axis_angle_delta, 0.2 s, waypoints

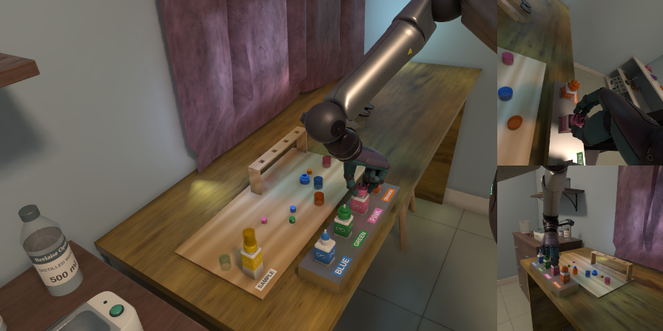R 401 -44 102, 0 0 -100, -47 -88 0, 20, tips 15 29 124, 24 63 125, 6 64 125, -10 41 56, -22 42 51. Base. Camera 157 647 635, 54 -65 -54, -81 -59 -9

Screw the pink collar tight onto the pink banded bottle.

position: 0.0 0.0 0.0; rotation: 0.00 0.00 -1.00 33.5; gripper: 0.5; thumb: 0.2 1.4 -0.4; index: -0.1 -0.7 -0.2; middle: 0.0 -0.7 -0.3; ring: 0.0 0.1 -0.1; little: 0.0 0.0 0.0
base: 0.0 0.0 0.0
